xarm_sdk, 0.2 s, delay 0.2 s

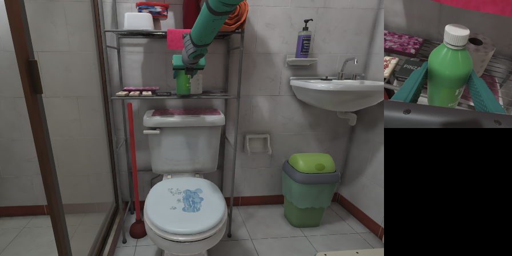R 645 -520 513, 12 -91 -41, -99 -13 0, 69. Camera 687 535 572, -8 -96 -29, -100 8 0
arm.set_servo_cartesian([645.2, -520.4, 513.4, 179.4, -66.0, -81.8])
arm.set_gripper_position(460)

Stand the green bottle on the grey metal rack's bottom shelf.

arm.set_servo_cartesian([655.9, -576.4, 503.8, 179.7, -66.0, -81.7])
arm.set_gripper_position(394)
